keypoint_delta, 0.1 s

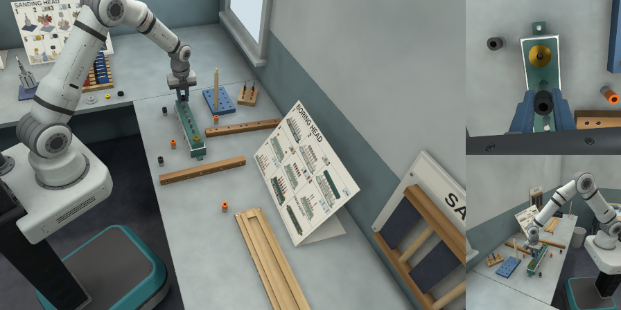R -172 896 1144, 0 100 0, 94 0 34, 20. Base. Camera 1019, 3 73 68, 100 -4 0

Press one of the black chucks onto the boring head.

R500511499518499508481499494 B500500500
